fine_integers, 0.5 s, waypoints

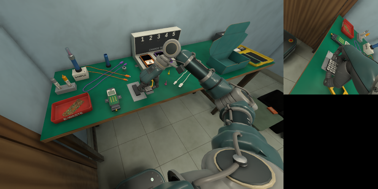R 462 -194 46, 0 0 -100, -1 100 0, 22, tips 17 21 107, 17 71 108, 7 44 65, -10 42 58, -22 41 53. Camera 125 -32 455, 61 -23 -76, -35 -94 0
46234,-19400,4612,-190,31403,-36,2169,1667,2103,10688,1705,7099,10824,659,4445,6481,-961,4162,5797,-2173,4077,5265

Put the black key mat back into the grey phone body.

47653,-7189,4679,-187,31412,-28,641,1655,2497,10540,1779,6556,10657,660,4455,6483,-974,4109,5811,-2134,4085,5292
